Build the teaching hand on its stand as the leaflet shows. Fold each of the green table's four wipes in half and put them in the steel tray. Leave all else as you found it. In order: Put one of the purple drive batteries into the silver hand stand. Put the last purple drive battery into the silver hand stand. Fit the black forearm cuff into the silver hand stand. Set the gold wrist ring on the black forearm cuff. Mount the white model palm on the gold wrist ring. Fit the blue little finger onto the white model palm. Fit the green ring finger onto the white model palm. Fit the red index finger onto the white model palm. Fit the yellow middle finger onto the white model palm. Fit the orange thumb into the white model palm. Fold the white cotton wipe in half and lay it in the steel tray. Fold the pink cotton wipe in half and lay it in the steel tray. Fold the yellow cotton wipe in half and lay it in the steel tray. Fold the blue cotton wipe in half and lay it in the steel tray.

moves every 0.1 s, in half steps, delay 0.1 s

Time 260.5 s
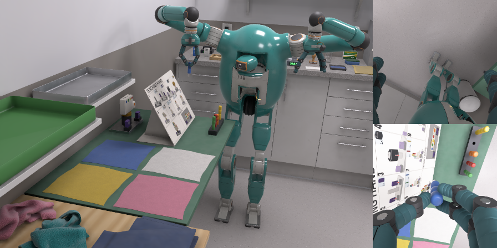C521 R501601734500600501600500495005t500488645i512512647m488508646e468552801 L649601720500600500404500472126t500575645i512426647m488426647e714570745

R414490477500508500500e498500503
R411492475500508500500
R410492477499508502500
R408492480501508503500
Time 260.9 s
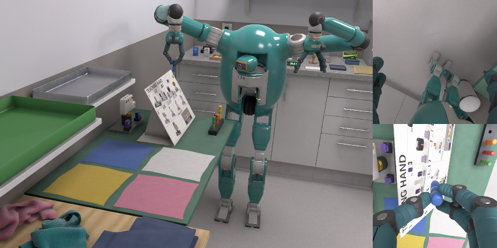C521 R482599729500600501599500489005t500488645i512512647m488508646e467553801 L649601720500600500404500472126t500575645i512426647m488426647e714570745

R408494483501508503500
R409498486499508502500
R406500491499508502500
R406504498500508500500
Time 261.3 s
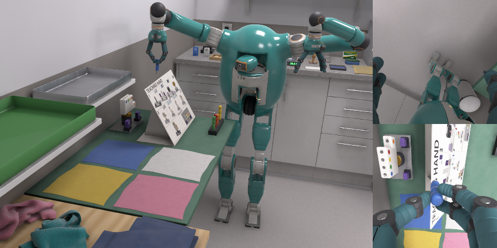C521 R461598725500600500599500483005t500488645i512512647m488508646e468555798 L649601720500600499404500472126t500575645i512426647m488426647e714570745

R404510504500506500500
R401518509501506503500
R406524512501508503500
R417532513499508502500
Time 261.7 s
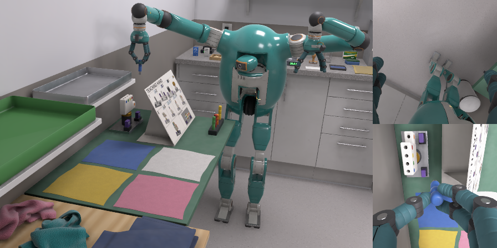C521 R440601726500600501597500478005t500488645i512512647m488508646e468558793 L649601720500600499404500472126t500575645i512426647m488426647e714570745

R433540511499506502500
R450548508
R463560505
R475566502
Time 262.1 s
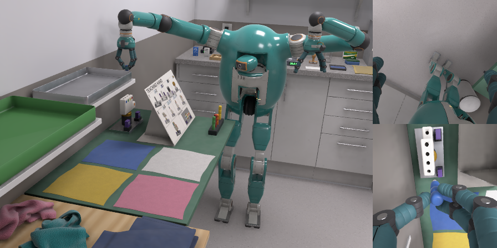C521 R426611728500600500597500474005t500488645i512512647m488508646e468564789 L649601720500600500404500472126t500575645i512426647m488426647e714570745

R484556502
R492542502
R496522502
hold
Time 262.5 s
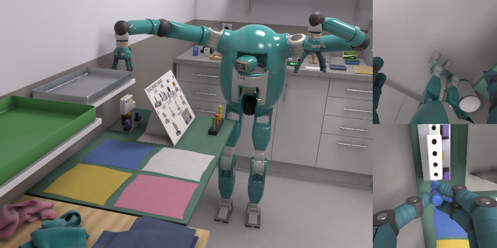C521 R423622729499600500597501474005t500488645i512512647m488508646e467568790 L649601720500600500404500472126t500575645i512426647m488426647e714570745

hold
hold
R501504498501500498500t500508497i500490496m500496499
R499508497
R499512497501500498500
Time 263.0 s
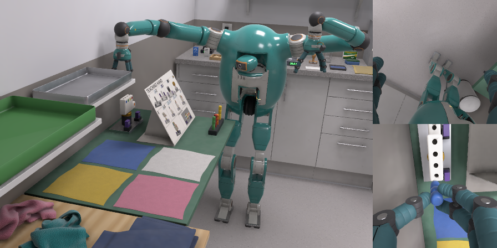C521 R423623729500600501597500474005t500488645i512512647m488508646e467569789 L649601720500600500404500472126t500575645i512426647m488426647e714570745

R498516499502500497500
R501522498502500497500
R501524498502500497500
R499520497502500497500
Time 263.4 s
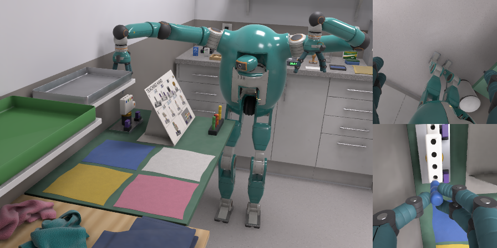C521 R423627728502600502597499474005t500488645i512512647m488508646e468572786 L649601720500600500404500472126t500575645i512426647m488426647e714570745

R499518497502500497500
R501514498502502497500
R500510500
hold
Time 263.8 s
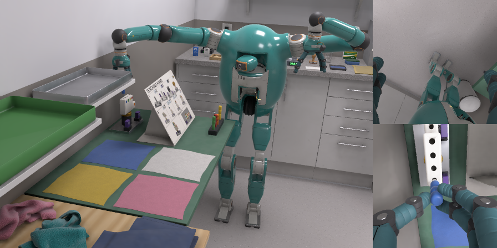C521 R423630728505600503596496473005t500488645i512512647m488508646e469574782 L649601720500600500404500472126t500575645i512426647m488426647e714570745

R500502500
hold
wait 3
R498502499
R498504499
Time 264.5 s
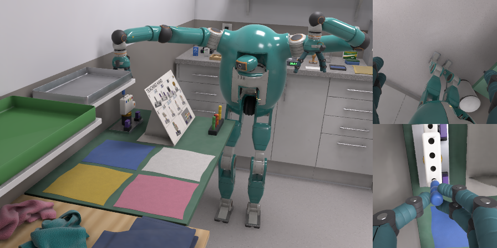C521 R423631728505600503596496473005t500488645i512512647m488508646e470575782 L649601720500600500404500472126t500575645i512426647m488426647e714570745

R500504500
R500504500
R499504502
R500506500
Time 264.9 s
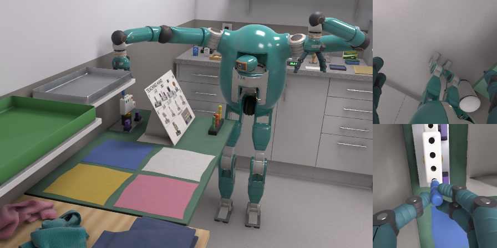C521 R423632728505600503596496473005t500488645i512512647m488508646e470575782 L649601720500600500404500472126t500575645i512426647m488426647e714570745

hold
R500504500
R500504500
R500506500
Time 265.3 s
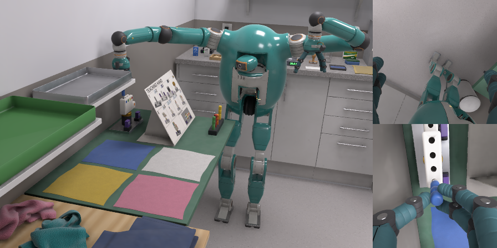C521 R423633728505600504596496473005t500488645i512512647m488508646e469575782 L649601720500600500404500472126t500575645i512426647m488426647e714570745

hold
R500504500
R500504500
R500504500
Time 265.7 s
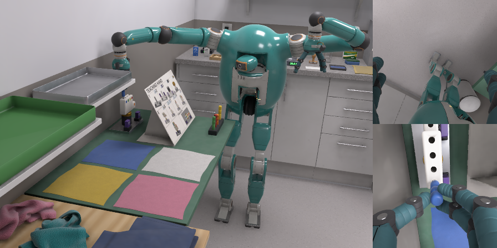C521 R423634728505600503596496473005t500488645i512512647m488508646e469576783 L649601720500600500404500472126t500575645i512426647m488426647e714570745

R500504500
R500504500
R500504500
R500504500
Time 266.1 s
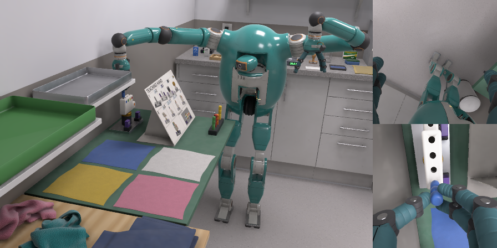C521 R423635728505600503596496473005t500488645i512512647m488508646e469576783 L649601720500600500404500472126t500575645i512426647m488426647e714570745

R500506500
R500506500
R500504500
R500504500
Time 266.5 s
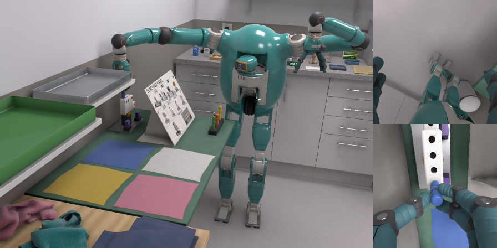C521 R423636728505600503596496473005t500488645i512512647m488508646e469577783 L649601720500600500404500472126t500575645i512426647m488426647e714570745

R500504500
R500504500
R500504500
R500506500
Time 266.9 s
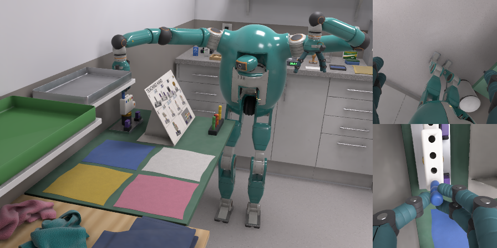C521 R423637728505600503596496473005t500488645i512512647m488508646e469577783 L649601720500600500404500472126t500575645i512426647m488426647e714570745

hold
R500504500
hold
R500500500
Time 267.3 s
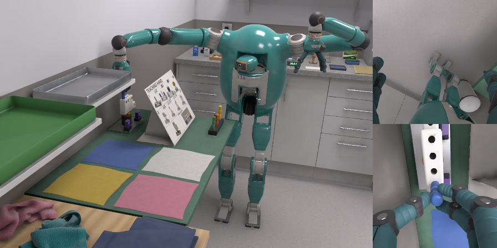C521 R423637728505600503596496473005t500488645i512511647m488507646e469577783 L650601720500600500404500472126t500575645i512426647m488426647e714570745

hold
hold
hold
hold
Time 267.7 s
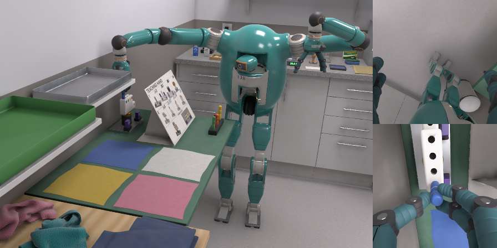C521 R423637728505600503596496473005t500488645i512511647m488507646e469577783 L649601720500600500404500472126t500575645i512426647m488426647e714570745

hold
Rt500507497m500498499
Rt500503499i500496499m500499500
Rt500499500i500501500m500501500
Rt500498500i500502500m500502500
Rt500497500i500503500m500503500
Rt500496500i500504500m500504500
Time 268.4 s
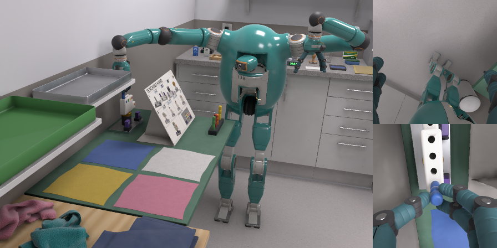C521 R423637728505600503596496473009t500486645i512513647m488509646e469577783 L649601720500600500404500472126t500575645i512426647m488426647e714570745

Rt500491500i500509499m500512500
Rt500494500i500507499
Rt500496500
hold
